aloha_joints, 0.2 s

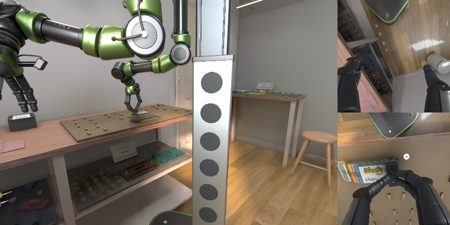R joints -9 -8 93 -32 -110 -56, 368 -229 96, 0 0 -100, 49 87 0, 9, tips 0 -14 146, 12 13 147, -12 12 147. L joints 22 -12 116 -42 -110 -89, 321 392 213, 0 0 -100, -58 82 0, 126, tips 0 75 145, 12 -74 147, -12 -74 147. Torso joints 839. Base. Camera -172 647 295, 33 -92 -22, -94 -34 -3
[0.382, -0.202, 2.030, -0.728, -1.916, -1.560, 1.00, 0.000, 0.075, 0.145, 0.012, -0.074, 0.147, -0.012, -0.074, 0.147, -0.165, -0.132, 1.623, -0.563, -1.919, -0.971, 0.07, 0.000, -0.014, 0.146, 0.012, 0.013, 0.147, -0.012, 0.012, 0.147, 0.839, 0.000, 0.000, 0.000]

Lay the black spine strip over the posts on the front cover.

[0.382, -0.203, 2.031, -0.728, -1.916, -1.560, 1.00, 0.000, 0.075, 0.145, 0.012, -0.074, 0.147, -0.012, -0.074, 0.147, -0.165, -0.132, 1.615, -0.562, -1.912, -0.966, 0.00, 0.000, -0.004, 0.142, 0.012, 0.006, 0.144, -0.012, 0.005, 0.144, 0.839, 0.000, 0.000, 0.000]
